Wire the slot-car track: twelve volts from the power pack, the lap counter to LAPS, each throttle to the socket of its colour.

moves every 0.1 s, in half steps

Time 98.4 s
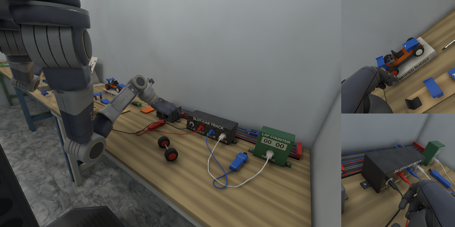C524 R504589423514596525598490483014t517526606i517568607m506543574r490540566l478540559e441580351 L353558524500600500438500422096t515512623i521394624m504394625r487393622l472396602e324554447

R427502499499464504500
R426502501501464504500
R426502501501466504500
R427502499499466502500
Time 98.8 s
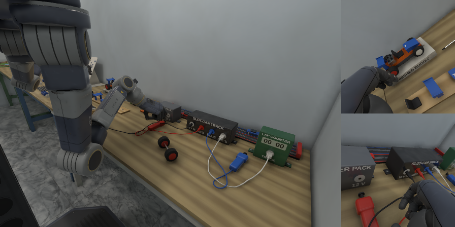C524 R487590423505596528599492510014t517526606i517568607m506543574r490540566l478540559e444581338 L353558524500600500438500422096t515512623i521394624m504394625r487393622l472396602e324554447

R427502499499464502500
R426500501499464504500
R426500501499464504500
R426502501499464504500
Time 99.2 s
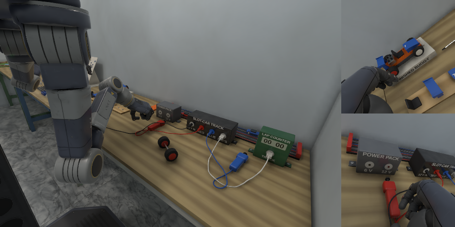C524 R471590424496596527593494536014t517526606i517568607m506543574r490540566l478540559e448580331 L353558524500600500438500422096t515512623i521394624m504394625r487393622l472396602e324554447

R426502501499464504500
R426500501499464504500
R426500501499464504500
R426500501499464504500
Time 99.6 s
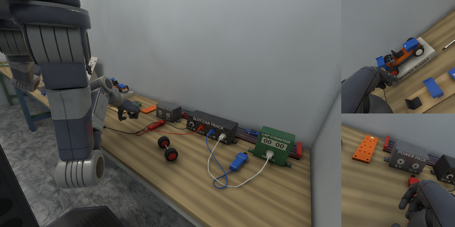C524 R454591424487596523580497560014t517526606i517568607m506543574r490540566l478540559e451580327 L353558524500600500438500422096t515512623i521394624m504394625r487393622l472396602e324554447

R426502501497464501500
R426502501497466501500
R425502502499466504500
R432500501499468502500
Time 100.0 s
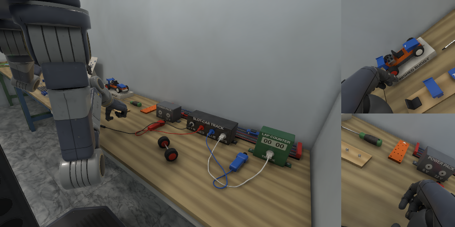C524 R439591425481597518564498577014t517526606i517568607m506543574r490540566l478540559e451580328 L353558524500600500438500422096t515512623i521394624m504394625r487393622l472396602e324554447

R443500500497472501500
R458500499497480501500
R473500499499488502500
hold
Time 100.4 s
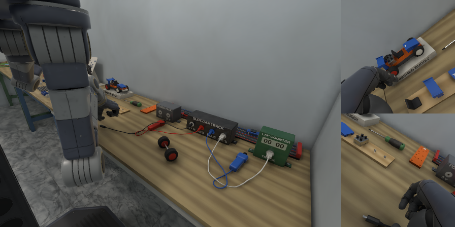C524 R427591425477597512549500587014t517526606i517568607m506543574r490540566l478540559e451580330 L353558524500600500438500422096t515512623i521394624m504394625r487393622l472396602e324554447

R496498499500496500500
R499498497500498500500
hold
R501502498
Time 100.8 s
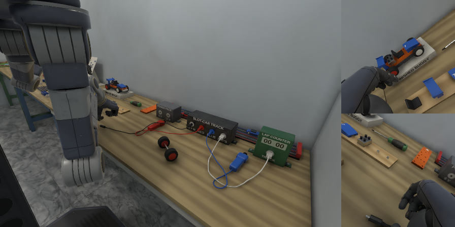C524 R427591425477597512547500588014t517526606i517568607m506543574r490540566l478540559e451580331 L353558524500600500438500422096t515512623i521394624m504394625r487393622l472396602e324554447

R496512501
R490524505500498500500
R482538509
R479548512502496501500
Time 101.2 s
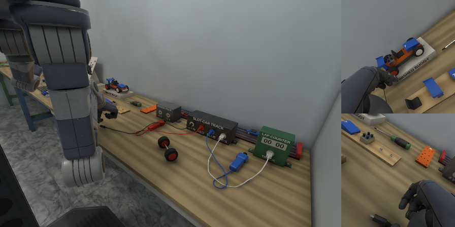C524 R425596427477597511546501589014t517526606i517568607m506543574r490540566l478540559e451580330 L353558524500600500438500422096t515512623i521394624m504394625r487393622l472396602e324554447

R482548509
R491544503502498501500
R496536501
R499526497e511498497
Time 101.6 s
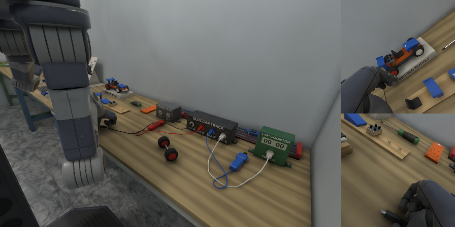C524 R422606428476596512545500590014t517526606i517568607m506543574r490540566l478540559e452580328 L353558524500600500438500422096t515512623i521394624m504394625r487393622l472396602e324554447

R501512498
hold
hold
Rt500504500i500496500
Ri500495500
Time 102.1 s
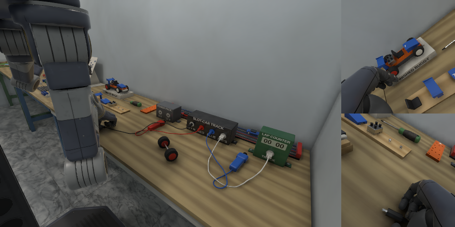C524 R422608428476596512545500590013t517527606i517567607m506543574r490540566l478540559e453580328 L353558524500600500438500422096t515512623i521394624m504394625r487393622l472396602e324554447

hold
Ri500495500
Rt500502501i500495501
hold
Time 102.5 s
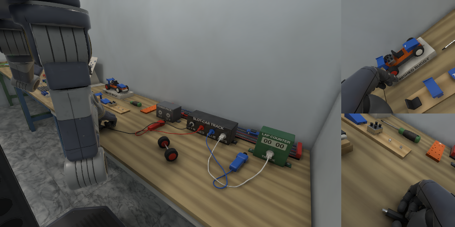C524 R422608428476596512545500589007t517531606i518561608m506543574r490540566l478540559e453580328 L353558524500600500438500422096t515512623i521394624m504394625r487393622l472396602e324554447

Rt500503500i501495500
Rt500503500i501495500
Rt500503500i501495500
Rt500503498i500496497
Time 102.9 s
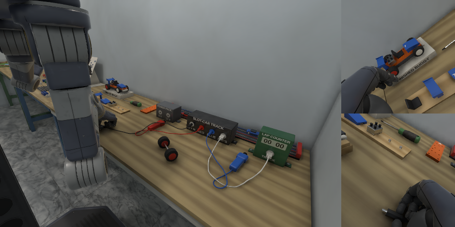C524 R422608428476596512545500589003t518533606i519557608m506543574r490540566l478540559e453580328 L353558524500600500438500422096t515512623i521394624m504394625r487393622l472396602e324554447

Rt502514492i503487491m500500498r500501498l501500498
Rt503523485i505479483m500500497r500500497
Rt503523485i505479484m500500497l501500497
Rt502520489i504481488m500500497r500500497
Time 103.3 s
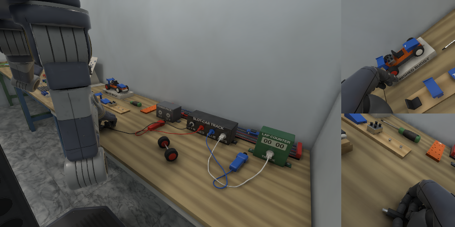C524 R422608428476596512545500589000t518535605i519555606m507543571r490540563l479540557e454580328 L353558524500600500438500422096t515512623i521394624m504394625r487393622l472396602e324554447

Rt502515493i503485492m500500497r500500497l501500498
Rt501511495i502489494m500500497r500500497l500500498
Rt502512494i503487493m500500497r500500497l500500498
R501500498t502516490i503483489m500500497l500500498
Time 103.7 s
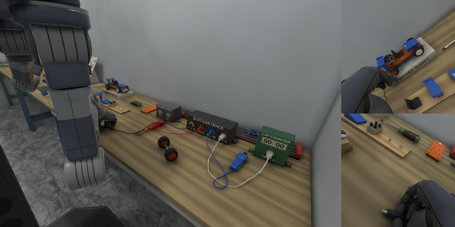C524 R422608428476596512545500589000t517535606i519556608m507543568r490540560l479540554e454580328 L353557524500600500438500422096t515512623i521394624m504394625r487393622l472396602e324554447

R501488498t502514492i502486491m500500497r500501497l500501498
R501476498t503517490i504484489m500500497l500501498
R499466497500506500500t502513493i502487492m500500497r500501498l500501498
R499462497500512500500t502511494i502488493m500501498r500501498
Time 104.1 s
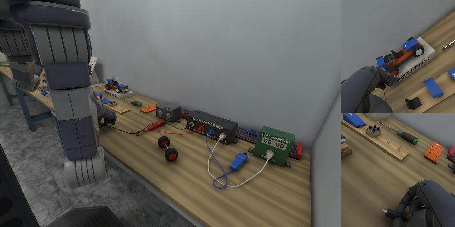C524 R422604428477596512546500589000t517535605i519556608m507543564r490541557l478541552e452580330 L353558524500600500438500422096t515512623i521394624m504394625r487393622l472396602e324554447

R501456498500522500500l500501499
R504450499500530500500m500502499r499502499
R514454503500534500500t502513494i503487492m500501500
R527460507500536500500t502515492i503484490
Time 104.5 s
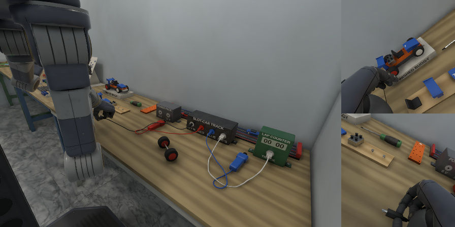C524 R423595429479596516561500579000t518535605i519556608m507545562r490542556l478542551e448581336 L353558524500600500438500422096t515512623i521394624m504394625r487393622l472396602e324554447

R540474511500538500500i503485490
R548486514500538500500t502511494i503488493
R552494515498536499500i502488493
R551496517498536499500
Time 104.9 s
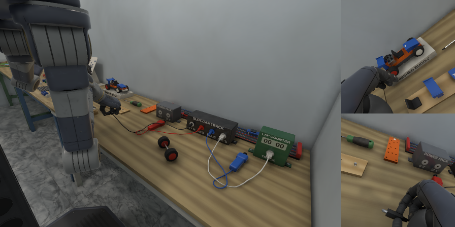C524 R433590432485597521582501557000t518535606i519556608m507545563r490543556l478542551e443581342 L353558524500600500438500422096t515512623i521394624m504394625r487393622l472396602e324554447

R549496516500536500500
R550498515500538500500
R551498511500538500500
R552498509500536500500
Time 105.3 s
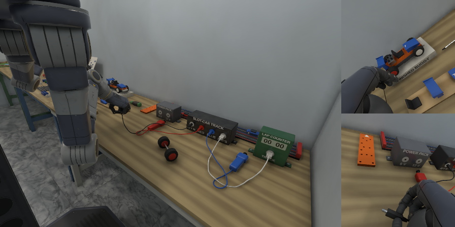C524 R443590436490597524594501535000t518535606i519556608m507545563r490543556l478542551e439580349 L353558524500600500438500422096t515512623i521394624m504394625r487393622l472396602e324554447

R552500507500536500500
R553502505501536498500
R554504501501538498500
R553504499502536501500
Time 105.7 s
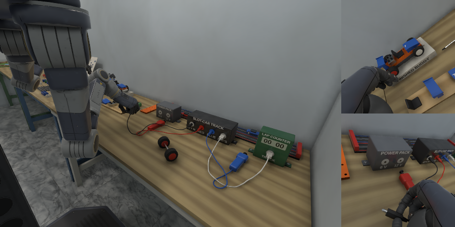C524 R456590438498597526600501504000t518535606i519556608m507545563r490543556l478542551e436579355 L353558524500600500438500422096t515512623i521394624m504394625r487393622l472396602e324554447

R552504494502536501500e486492523
R553506492500538500500
R551506492500536500500
R553508492500536500500
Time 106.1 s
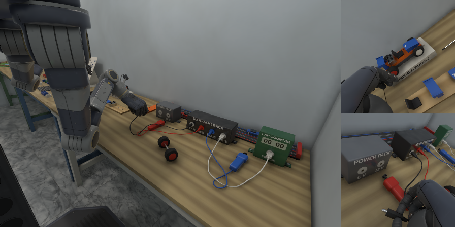C524 R468591437505597526597501477000t518535606i519556608m507545563r490543556l478542551e434577360 L353558524500600500438500422096t515512623i521394624m504394625r487393622l472396602e324554447

R553510492500538500500
R551512492500538500500
R549516491501536498500
R549520493503534499500
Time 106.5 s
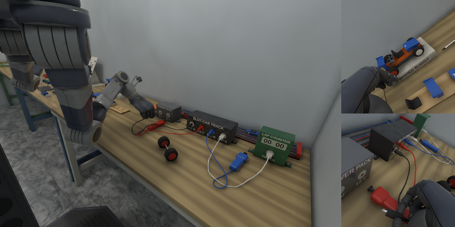C524 R480595436512597523587501450000t518535606i519556608m507545563r490543556l478542551e434575366 L353558524500600500438500422096t515512623i521394624m504394625r487393622l472396602e324554447

R544520496502532501500
R537518496500528500500
R529514495500520500500
R521512494500512500500
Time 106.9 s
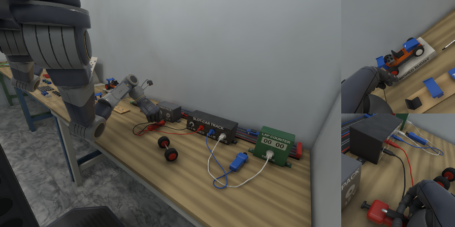C524 R488598435516597521576501435000t518535606i519556608m507545563r490543556l478542551e434573372 L353558524500600500438500422096t515512623i521394624m504394625r487393622l472396602e324554447

R510506495
hold
hold
hold
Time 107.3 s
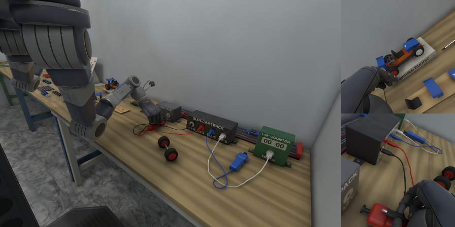C524 R490600435517597520573501432000t518535606i519556608m507545563r490543556l478542551e435572372 L353558524500600500438500422096t515512623i521394624m504394625r487393622l472396602e324554447

R508498507
R517498518
R526498530499498502500
R532496536
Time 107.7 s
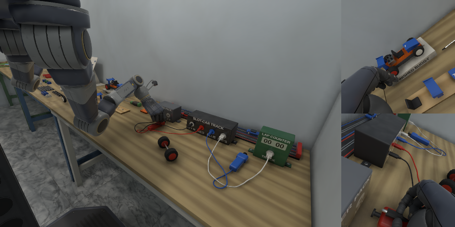C524 R494599440516597520574502433000t518535606i519556608m507545563r490543556l478542551e436570377 L353558524500600500438500422096t515512623i521394624m504394625r487393622l472396602e324554447

R532496532499498502500
R525498527
R517498518
R511498512
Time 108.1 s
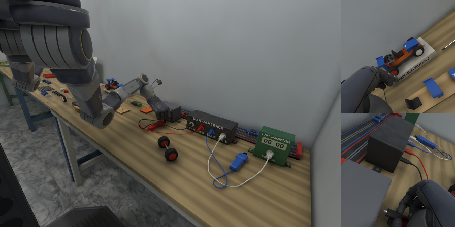C524 R499599446515597519574502433000t518535606i519556608m507545563r490543556l478542551e438566384 L353558524500600500438500422096t515512623i521394624m504394625r487393622l472396602e324554447

R508498507
R506500506
R506498506502506501500
R506498506503510499500t502512494i503487491
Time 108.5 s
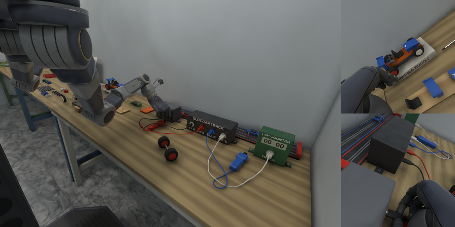C524 R500599447515597519572502431000t517535605i519556608m507545563r490543556l478542551e439565386 L353557524500600500438500422096t515512623i521394624m504394625r487393622l472396602e324554447

R507498504501508498500t503515492i504484489
R505498504t503518490i504482487
Rt504520488i504480485
Rt505522486i505478483
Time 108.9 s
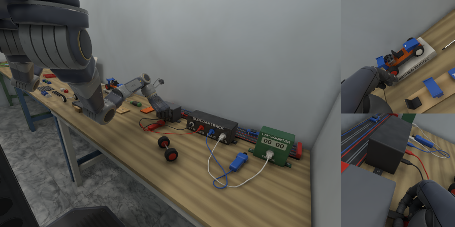C524 R500599447517597519571501429000t516535605i519555607m507545563r490543556l478542551e440564387 L353558524500600500438500422096t515512623i521394624m504394625r487393622l472396602e324554447

Rt506524484i506477481
R503498503502504501500
R504498506502508501500
R506498508500510500500
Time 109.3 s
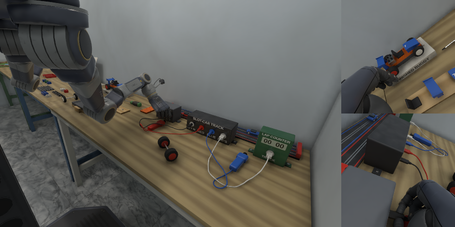C524 R500599448517597518568502426000t516536605i519555607m507545563r490543556l478542551e440563388 L353557524500600500438500422096t515512623i521394624m504394625r487393622l472396602e324554447

R508498509500510500500
R508498509502510501500
R509498509502510501500
R511498512500508500500
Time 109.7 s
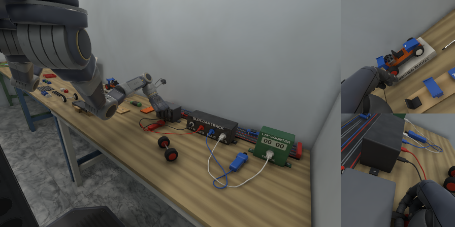C524 R500599448518597517562502421000t515536605i519555607m507545563r490543556l478542551e441561391 L353557524500600500438500422096t515512623i521394624m504394625r487393622l472396602e324554447

R513496513500508500500
R513498513500508500500
R511496512503508499500
R511496512
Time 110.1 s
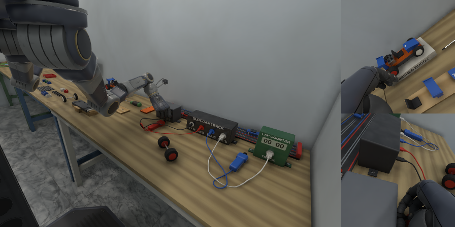C524 R501599449519597515557502418000t513537605i519556607m507545563r490543556l478542551e442558394 L353557524500600500438500422096t515512623i521394624m504394625r487393622l472396602e324554447

hold
hold
R506496506502490501500
R502496501502478501500
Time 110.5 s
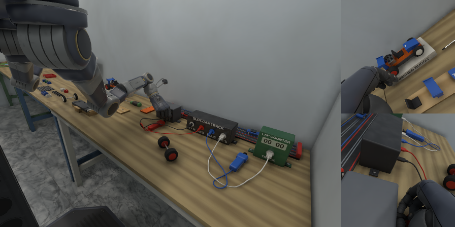C524 R501599449519597516559502419000t513537605i519556607m507545563r490543556l478542551e442559393 L353557524500600500438500422096t515512623i521394624m504394625r487393622l472396602e324554447

R499498496500476500500
R498498493500478500500e485516480
R497498495500486500500t506524484i506477482
hold
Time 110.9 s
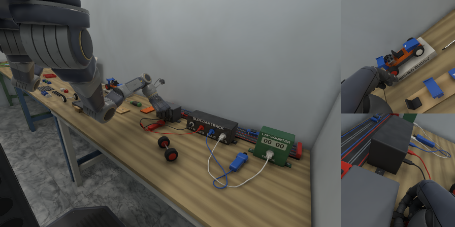C524 R501599449516597519571502429000t516536605i519555607m507545563r490543556l478542551e439563388 L353558524500600500438500422096t515512623i521394624m504394625r487393622l472396602e324554447

Rt504521486i505479485m500500499r500501499
Rt503517490i504483489l500501499
hold
Rt502513492i503486491
Rt501507496i502492496
R501498498t500501500i500499500l500499501
Rt500499500i500501500
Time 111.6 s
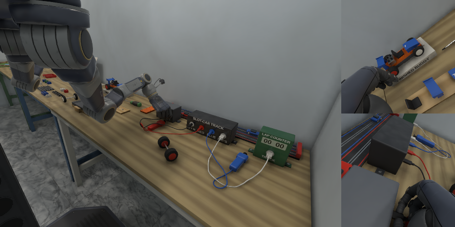C524 R501599448516597519571502429001t516535606i519557608m507545562r490543555l478543550e439563388 L353558524500600500438500422096t515512623i521394624m504394625r487393622l472396602e324554447

R501498498t500497499i499502499
Rt500496500i499502499
R501498498t501494500i499506499m500499503r500498502l501500501
Rt501496501i499507500m500498507r500499503l501498505
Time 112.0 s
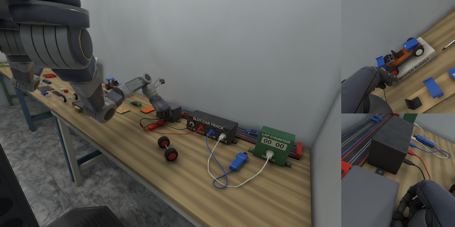C524 R501599449516597519571502429007t516531606i518560608m507545562r490543555l477542551e439563388 L353558524500600500438500422096t515512623i521394624m504394625r487393622l472396602e324554447

Rt501499500i499504500m500499509r500498507l501499503
Ri500501500m500499507r500499504l501498505
R499490496t501501500m500500505r500497504l500500503
R496476492m500500503r500498503
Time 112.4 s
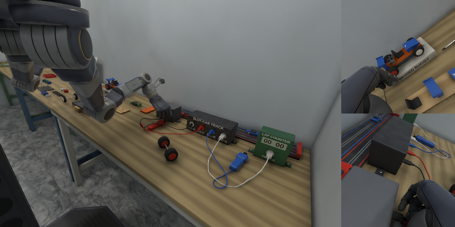C524 R501598448516597519571502429009t517529606i518564608m507543572r490540561l478540556e439563388 L353558524500600500438500422096t515512623i521394624m504394625r487393622l472396602e324554447

R492458485500496500500t500491501i499509500r500499503l500500502
R488444473503488499500t498484505i498517505m499500502
R481444456503478497500t496482509i497517508r500501502
R476452439503470497500t497488508i498512508l501500501
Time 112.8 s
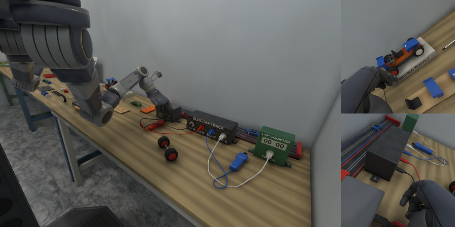C524 R498588443515596522577502436031t516515611i516579612m506543574r490539564l478540558e437566383 L353558524500600500438500422096t515512623i521394624m504394625r487393622l472396602e324554447

R473458428503466497500
R474460426505464497500t500498501r500500501
R474462426505464497500t500499500l500499501
R472462425506464496500t501500500
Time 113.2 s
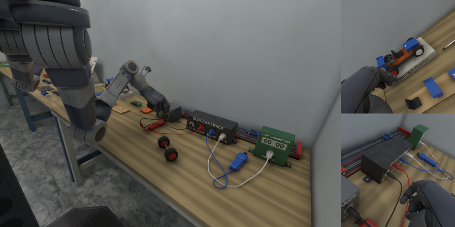C524 R492579428511595528591502459039t514510615i515584617m506543575r490540566l479540559e437576366 L353557524500600500438500422096t515512623i521394624m504394625r487393622l472396602e324554447

R475464430506466496500
R479468438503470497500
R483474450503476499500
R487482464503484499500
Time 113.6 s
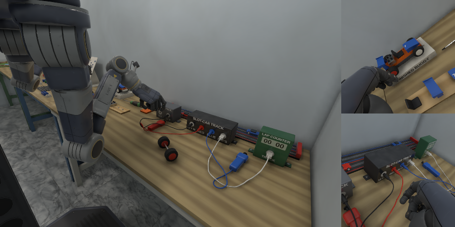C524 R487572415506594533598500481039t515510616i515584617m506543575r490540566l478539560e440580350 L353557524500600500438500422096t515512623i521394624m504394625r487393622l472396602e324554447

R493490477501490498500
R497496489500496500500
hold
hold
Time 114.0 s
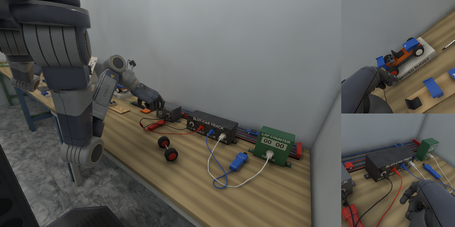C524 R485571413505594534599500485039t515510616i515584617m506543575r490540566l478539560e441580347 L353558524500600500438500422096t515512623i521394624m504394625r487393622l472396602e324554447

hold
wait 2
R501498498
hold
hold
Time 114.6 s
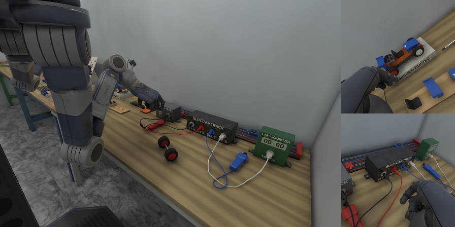C524 R485571413505594534599500485039t515510616i515584617m506543575r490540566l478539560e441580348 L353558524500600500438500422096t515512623i521394624m504394625r487393622l472396602e324554447

hold
hold
hold
hold
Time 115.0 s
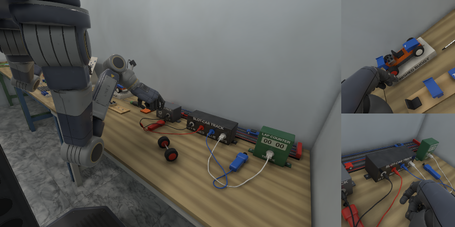C524 R485571413505594534599500485039t515510616i515584617m506543575r490540566l478539560e441580348 L353558524500600500438500422096t515512623i521394624m504394625r487393622l472396602e324554447

hold
hold
hold
hold
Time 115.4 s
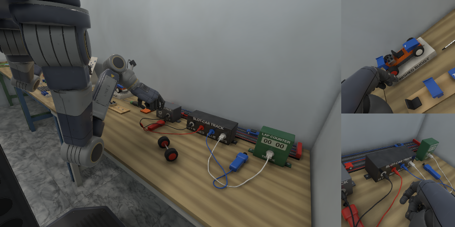C524 R485571413505594534599500485039t515510616i515584617m506543575r490540566l478539560e441580348 L353558524500600500438500422096t515512623i521394624m504394625r487393622l472396602e324554447

done
